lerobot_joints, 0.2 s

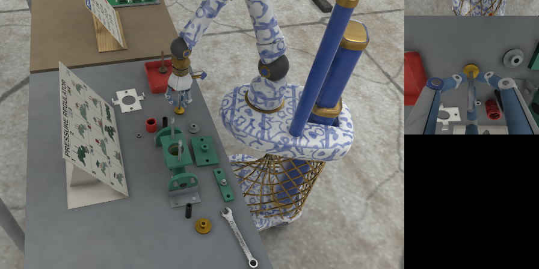R joints 37 24 57 129 -31 42 -42, 391 78 64, 0 0 -100, 10 100 0, 23, tips 0 -19 147, 17 10 147, -16 10 146. Torso joints 527. Base. Camera 221 1095 1063, 4 -65 -76, -99 -14 7
{"j1.pos": 36.5, "j2.pos": 24.2, "j3.pos": 57.2, "j4.pos": 129.0, "j5.pos": -31.3, "j6.pos": 41.9, "j7.pos": -41.8, "grip.pos": 16, "thumb_x.pos": 0.0, "thumb_y.pos": -19.2, "thumb_z.pos": 146.9, "index_x.pos": 17.0, "index_y.pos": 10.2, "index_z.pos": 147.1, "middle_x.pos": -16.5, "middle_y.pos": 10.1, "middle_z.pos": 146.5, "t1.pos": 526.9, "forward.pos": 0.0, "left.pos": 0.0, "turn_left.pos": 0.0}

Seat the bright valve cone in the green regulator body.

{"j1.pos": 36.6, "j2.pos": 24.2, "j3.pos": 57.2, "j4.pos": 129.0, "j5.pos": -31.3, "j6.pos": 41.9, "j7.pos": -41.8, "grip.pos": 8, "thumb_x.pos": 0.0, "thumb_y.pos": -13.3, "thumb_z.pos": 146.9, "index_x.pos": 12.1, "index_y.pos": 7.2, "index_z.pos": 147.0, "middle_x.pos": -12.5, "middle_y.pos": 7.1, "middle_z.pos": 146.5, "t1.pos": 526.9, "forward.pos": 0.1, "left.pos": 0.0, "turn_left.pos": 0.0}
